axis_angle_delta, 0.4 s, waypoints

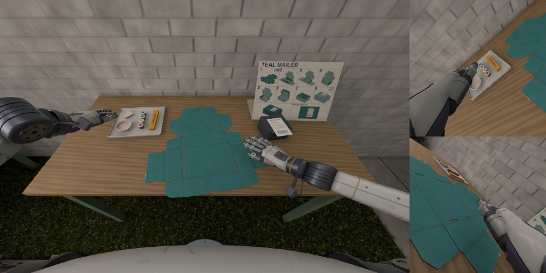R 448 -221 821, 33 27 -91, 69 58 42, 27, tips 55 104 74, 26 141 100, 4 151 106, -17 145 97, -40 123 85. L 457 357 975, 7 3 -100, -100 2 -7, 28, tips 55 -104 74, 26 -141 100, 4 -153 102, -17 -145 97, -40 -123 85. Base. Head 0 50. Camera 127 0 1366, 64 0 -77, 0 -100 0

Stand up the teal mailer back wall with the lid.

right position: 0.0 0.0 0.0; gripper: 2.7; thumb: 0.1 0.0 0.1; index: 0.0 0.3 -0.4; middle: 0.0 0.3 -0.4; ring: 0.0 0.0 0.0
left position: -0.7 -11.7 -10.7; rotation: -0.09 -0.33 -0.94 16.9; gripper: 2.8; thumb: 0.1 0.1 0.0; index: 0.0 -0.3 -0.4; middle: 0.0 0.0 0.0; ring: 0.0 0.0 0.0
base: 0.0 0.0 0.0
